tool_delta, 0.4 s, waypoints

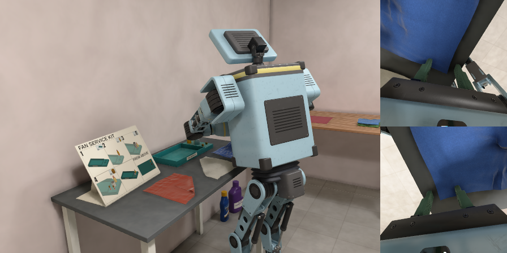R 406 622 1879, 1 100 1, -79 0 61, 54. L 293 619 1706, -1 100 0, 89 1 -45, 55. Base. Camera 635, -1 24 97, 100 4 0

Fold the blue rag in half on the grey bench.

R499505503501500499479 L500494504500500500477 B500500500
